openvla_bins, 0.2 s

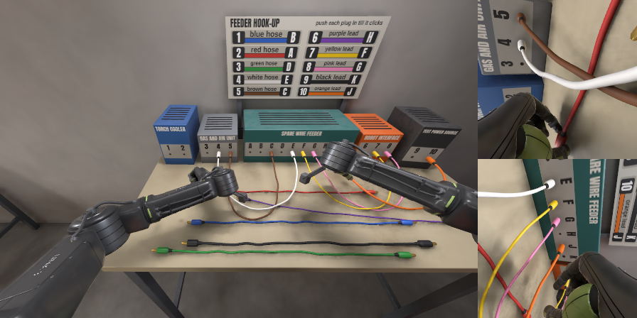R 364 47 608, 71 55 44, -1 -62 78, 14, tips 15 26 124, 15 67 125, 6 43 74, -10 40 66, -22 39 60. L -168 118 664, -71 57 43, 3 63 -78, 8, tips 14 -30 124, 15 -63 126, 6 -43 74, -10 -40 66, -21 -40 59. Base. Camera 516, 0 -79 -62

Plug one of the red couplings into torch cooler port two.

128 128 128 128 128 128 37 128 128 128 128 128 128 128 128 128 128 128 128 128 128 128 128 128 128 128 128 128 6 128 125 128 129 132 128 128 128 128 128 128 128 128 128 128 128 128 128
